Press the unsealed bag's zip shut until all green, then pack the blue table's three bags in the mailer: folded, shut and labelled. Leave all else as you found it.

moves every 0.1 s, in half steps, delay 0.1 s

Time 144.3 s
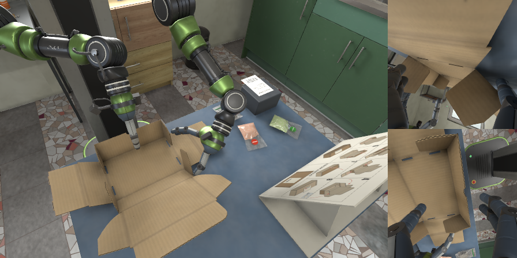C550 R457632357499600504456496589101t500440646i512559647m488558647e366574395 L495652349420559485531518407126t500589637i512412638m488412638e486567427

R498578500
R500576498
R499570496
R503560493
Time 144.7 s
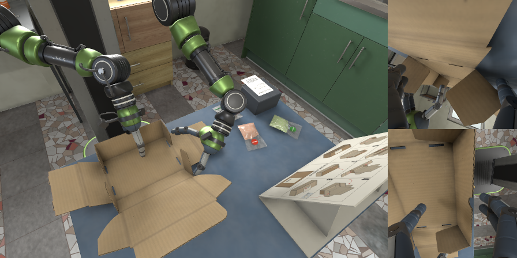C550 R457645357497600504448495585101t500440646i512559647m488558647e368574395 L495652349420559485531518407126t500589637i512412638m488412638e486567427

R503552493t500504500i500496500m500496500
R503546495t500511500i500488500m500488500
R500540498502500500500t500511500m500488500
R501526496t500511500i500488500m500489500
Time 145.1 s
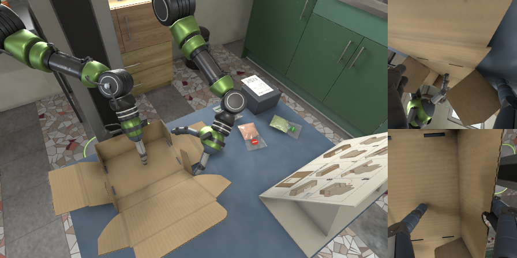C550 R458654356497600504448495586093t500444646i512555647m488554647e371574394 L495652349420559485531518407126t500589637i512412638m488412638e486567427

R498522498507500503500t500506500i500497500m500496500
R500520498509498507500t500505501i500499500
R499518496511498508500
R499518496511498508500
